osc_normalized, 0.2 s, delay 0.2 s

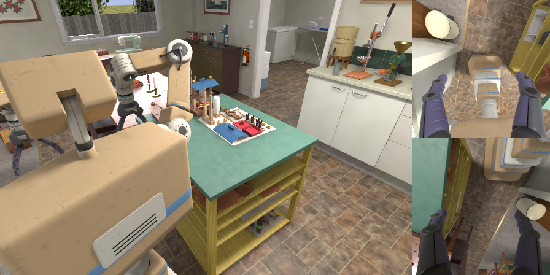R 295 -286 274, 0 0 -100, 0 100 0, 126, tips 0 -74 146, 0 74 147. L 408 41 264, 0 0 -100, 0 -100 0, 126, tips 0 75 146, 0 -74 147. Base. Camera -480 151 768, 54 -65 -53, -77 -64 -2

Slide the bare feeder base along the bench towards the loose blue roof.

[-0.006, 0.003, 0.002, 0.000, 0.000, 0.000, -1.00, 0.000, 0.000, 0.000, 0.000, 0.000, 0.000, -0.006, 0.003, 0.002, 0.000, 0.000, 0.000, -1.00, 0.000, 0.000, 0.000, 0.000, 0.000, 0.000, 0.270, -0.041, -0.041]
